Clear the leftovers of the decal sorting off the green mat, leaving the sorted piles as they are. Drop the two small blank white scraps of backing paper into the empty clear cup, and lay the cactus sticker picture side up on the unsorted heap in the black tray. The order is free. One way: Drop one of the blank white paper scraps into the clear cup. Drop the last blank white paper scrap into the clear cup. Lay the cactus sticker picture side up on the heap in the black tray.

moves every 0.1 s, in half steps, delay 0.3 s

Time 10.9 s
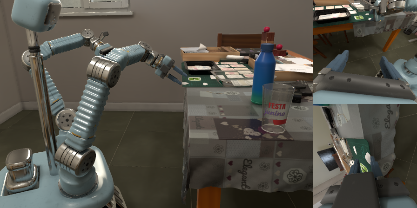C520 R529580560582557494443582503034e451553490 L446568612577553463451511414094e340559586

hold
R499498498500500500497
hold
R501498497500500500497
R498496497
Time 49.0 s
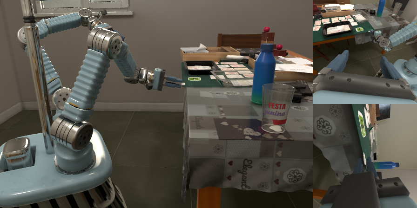C520 R526584557598516493516401499016e452528497 L446541612577553463451511414094e340531586

hold
hold
R501498497
R501500497500500500484
hold
hold
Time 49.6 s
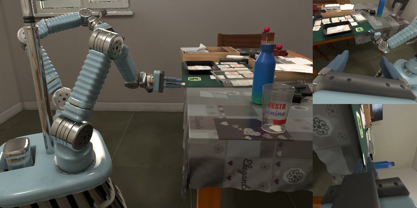C520 R527584557599509493509400500016e453529500 L446541612577553463451511414094e340531586

hold
R501496497
R501486497501500502500
R501474497
R502464492502500506500
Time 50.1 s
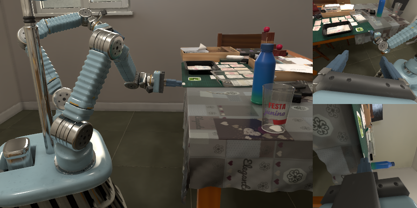C520 R527584557599509493509400500000e453529500 L446541612577553463451511414094e340531586

R506458484501500509500
R511456473502500513500
R515458468503500515500
R514466470502500513500
R509476477502500511500
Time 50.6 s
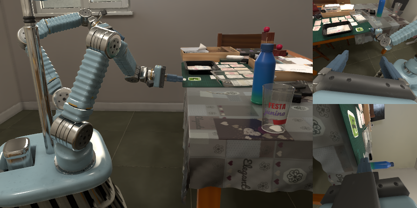C520 R528576555599515493515401499000e451526492 L446541612577553463451511414094e340531586

R504486488
hold
hold
R503492483499500503500
R511488466500500507500
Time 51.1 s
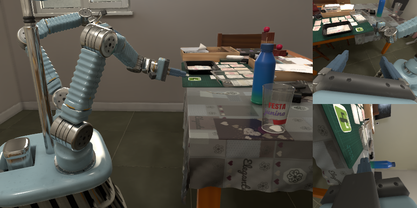C520 R531572550597522494522403498000e450524485 L446541612577553463451511414094e340531586

R518482440502502513500
R525476421502504518500
R529470406504504521500
R532468400503504522500
R532468395503502522500
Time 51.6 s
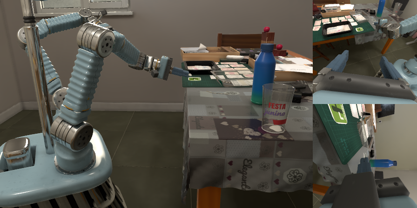C520 R534569540595530493530405498000e448523476 L446541612577553463451511414094e340531586

R532470395503504522500
R533468397504504521500
R534468399503504519500
R536468398502504518500
R536470398501506516500
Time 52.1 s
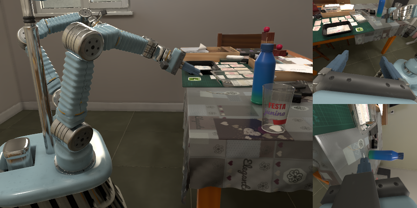C520 R543562515587548491548412494000e442522459 L446541612577553463451511414094e341531586

R537470397502506513500
R537468397500506512500
R539468395501506509500
R541470399500504507500
R544470399501504504500
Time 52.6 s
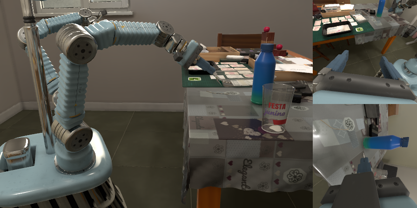C520 R553554489579560488559420490000e440523453 L446541612577553463451511414094e341531586

R545470397499506503500
R544472399500506500500
R546472398499506498500
R546470398498506497500
R546472398498506497500
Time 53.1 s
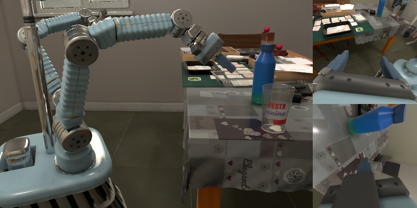C520 R565548464576564485562423487000e444524453 L446541612577553463451511414094e340531586

R542480408499506496500
R541490416
R535506434
R531516449499502498500
R524522463
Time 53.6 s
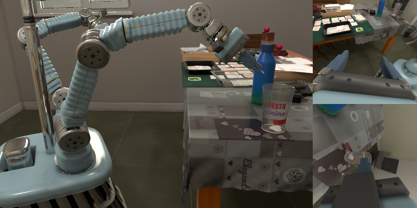C520 R577543440576562481560422485000e455528454 L446541612577553463451511414094e340531586

R515522476
R506512487
hold
hold
hold
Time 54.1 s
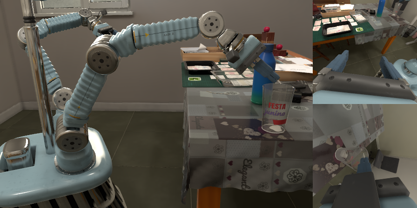C520 R582548432576562480560421485000e460531453 L446541612577553463451511414094e340531586

hold
hold
R498496501
hold
hold
R498496501
hold
hold
R497498499500500500522
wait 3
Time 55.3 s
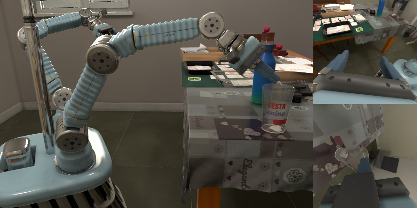C520 R583548432576561480560421485000e461531453 L446541612577553463451511414094e340531586

R496488501
R489474502
R478462507500500500540
R466456510500500500540
R449458521502500499540
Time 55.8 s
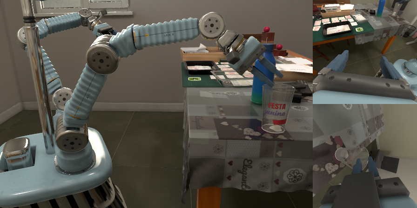C520 R582547432576562480560421485022e460531453 L446541612577553463451511414094e340531586

R428468533502500499540
R410480542503498501539
R400488549503498501500
R400490549
R408492546503498501500
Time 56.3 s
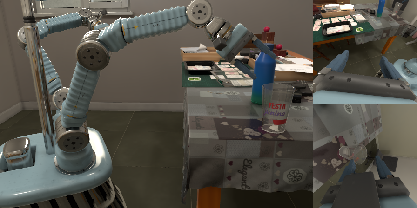C520 R570539437577561481559421485077e446526450 L446541612577553463451511414094e340531586

R423494536
R444496527
R465496516
hold
hold
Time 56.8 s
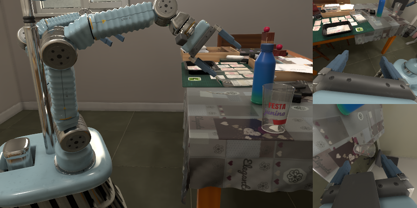C520 R548537447577561483559421484094e427525442 L446541612577553463451511414094e341531586

hold
hold
hold
L509502496504502499500
L523508492511504498500
L546516486519508497500
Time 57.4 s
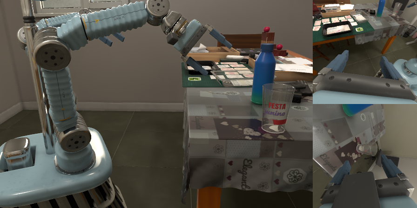C520 R545537449577562483560421484094e426525441 L446541612577553463451511414094e341531586

L562522481527510494500
L574528478533512495500
L580530476536514496500
L583530477536516496500
L583530477536516496500
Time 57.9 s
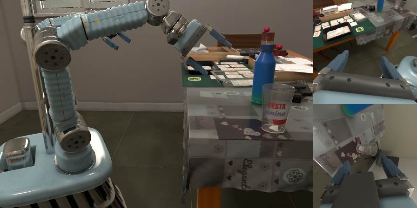C520 R545537449577562483560421484094e426525441 L458546608575557468445527421094e346529589

L582530475536516496500
L583530474536516496500
L582530475536516496500
L583532477536518496500
L581530478534518497500
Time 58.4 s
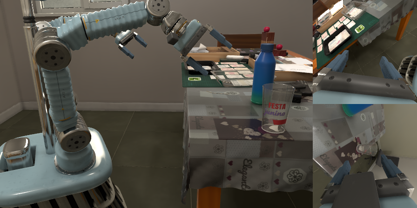C520 R545537449577562483560421484094e426525441 L478553603573564475437548439094e358526592

L583530477535518499500
L582530475535518499500
L582530475535518499500
L583530477533518500500
L584532476533518502500
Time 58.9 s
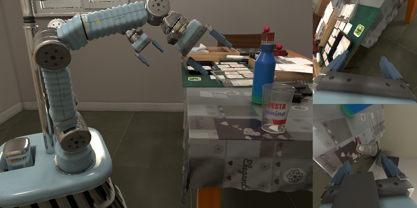C520 R545537449577562483560421484094e426525441 L499562598570569484430563467094e376523596

L584536471532518508500
L580540464528516517500
L570542461521512525500
L560542460514508532500
L547540462508504533500
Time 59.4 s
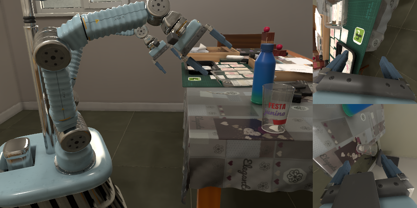C520 R545537449577562483560421484094e426525441 L522573590563577494422563500094e405526596

L533534466504500531500
L521524474503500522500
R497496502 L513514484503500515500
L507504493500500507500
hold
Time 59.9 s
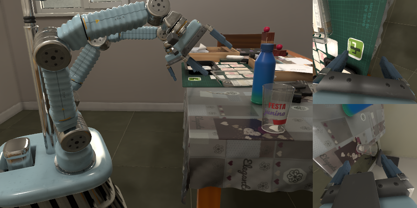C520 R545537449577562483560421484094e426525441 L533582582542591497409542506094e427534589

hold
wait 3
L497496502
L495494503
hold
hold
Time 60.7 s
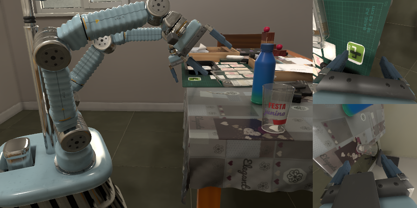C520 R545537449577562483560422484094e426525441 L535583580537593497407537506094e434538587

hold
L509502499
L519508500
L528514499
L528516499
L521514498
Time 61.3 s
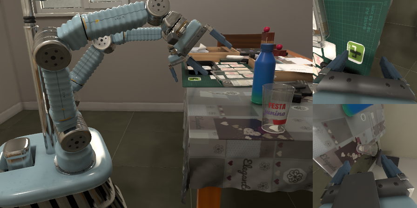C520 R545537449577562483560421484094e426525441 L536583581537593497407537506094e435539586

L512510500
L506508501
L503508501
L501506502
L500504500
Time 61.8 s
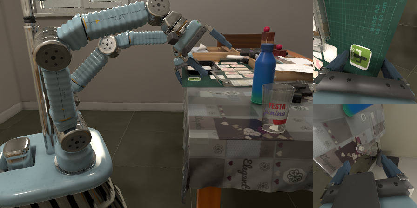C520 R545537449577562483560422484094e426525441 L541588580537593497407537506094e440543585

L496502501501500502500
L493500500502500506500
L491498501502500511500
L487498502502500513500
L484496501500500514500
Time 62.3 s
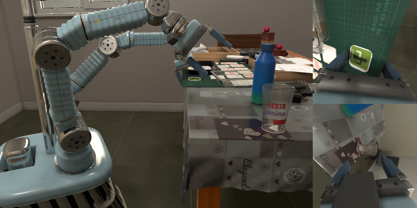C520 R545537449577562483560421484094e426525441 L542589580537593497408537506094e440543585

L482496502501500516500
L482496502500500514500
L484498501500500512500
L484498501502500511500
L484498501502500511500
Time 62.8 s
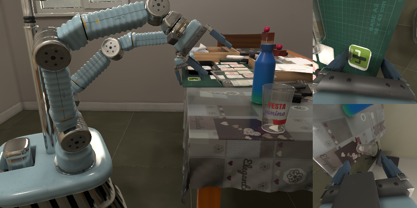C520 R545537449577562483560421484094e426525441 L540588581528596498404528506094e445547583

L484498501499500510500
L482498502499500510500
L482498502501500509500
L484500501
L484500501501500504500
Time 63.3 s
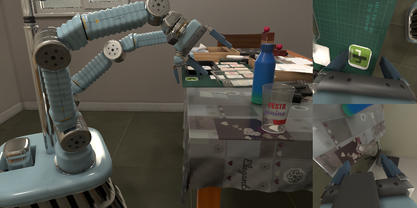C520 R545537449577562483560422484094e426525441 L537587581521598499402521506094e447549582

L482500502501500504500
L482500502
L482500502501502504500
L484500501
L485502503499500503500
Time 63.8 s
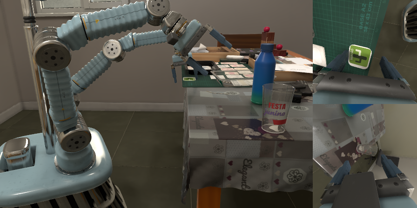C520 R545537449577562483560421484094e426525441 L533587581517599499402517506094e445547582

L485502503
L483502504
L482502502
L484502501
L487502502
